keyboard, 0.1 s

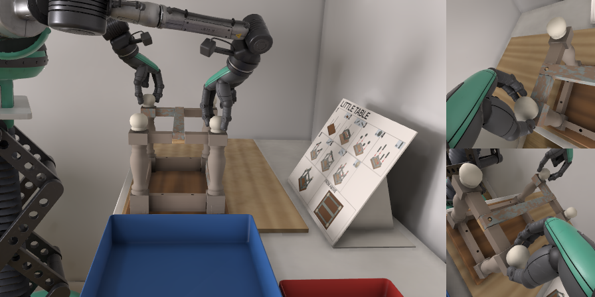R -4 210 952, 1 100 0, -57 1 82, 38, tips 16 21 125, 24 72 126, 6 75 126, -9 41 58, -22 39 53. L -206 210 1230, 0 100 -1, -59 -1 -80, 39, tips 16 -18 125, 24 -73 125, 7 -72 125, -9 -40 58, -21 -39 53. Base. Camera 459, 1 27 96, 100 -4 0

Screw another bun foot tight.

R> d1 s1 k1 q12 z5 middle 0 -1 0 ring 0 0 1 L> s1 q12
